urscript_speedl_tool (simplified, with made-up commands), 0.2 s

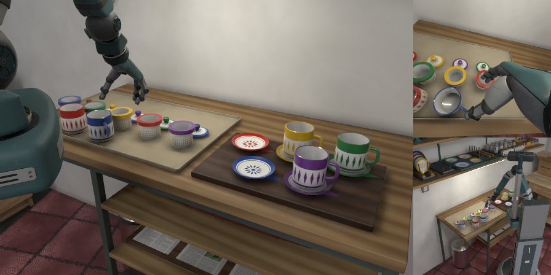R -247 331 947, -42 90 11, 77 28 58, 87, tips 15 -4 124, 21 98 126, 4 98 125. Base. Camera 484, 0 44 90, 100 0 0

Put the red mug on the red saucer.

speedl(in_tool([0.096, -0.052, 0.066, 0.05, -0.27, -0.70]), a=5)
rq_move(22)
set_thumb([0.000, 0.000, 0.000])
set_index([0.000, 0.000, 0.000])
set_middle([0.000, 0.000, 0.000])
set_base([0.000, 0.000, 0.00])
